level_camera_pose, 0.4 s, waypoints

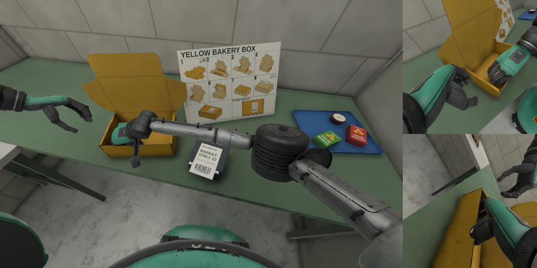R -277 476 319, -8 94 34, -100 -9 1, 52, tips 15 14 125, 21 81 125, 4 81 126, -13 75 122, -27 77 109. L -419 374 337, 36 91 -20, -47 -1 -88, 40, tips 15 -19 124, 21 -74 125, 4 -74 125, -13 -75 121, -28 -77 110. Base. Head 4 46. Camera 504, -1 79 61, 100 1 0
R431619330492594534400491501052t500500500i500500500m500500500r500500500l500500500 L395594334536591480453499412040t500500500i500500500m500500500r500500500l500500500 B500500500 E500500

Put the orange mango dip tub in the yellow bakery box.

R431618330492594534400491501058t500497500i500503500m500504500r500504500l500504500 Lt500501500r500499500l499500500 E499500
